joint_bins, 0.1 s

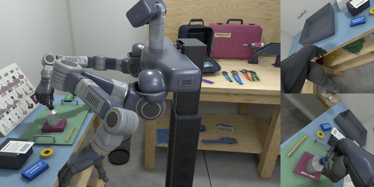R joints 39 84 -75 68 110 -81 -58, 550 -151 148, 0 0 -100, 9 100 0, 3, tips 17 33 106, 19 58 108, 6 44 74, -10 40 66, -21 39 60. L joints -1 110 84 125 -79 -104 -122, 296 407 183, 0 0 -100, -100 0 0, 96, tips 15 12 123, 21 -106 124, 4 -106 125, -13 -107 122, -28 -104 102. Torso joints 561. Base. Camera 180 924 699, -8 -90 -42, -100 9 1

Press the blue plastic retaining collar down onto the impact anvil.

128 127 128 128 127 129 127 5 128 128 127 128 126 127 128 128 128 128 128 128 128 128 128 128 128 128 128 128 128 128 255 128 128 128 128 128 128 128 128 128 128 128 128 128 128 128 128 128 128 128
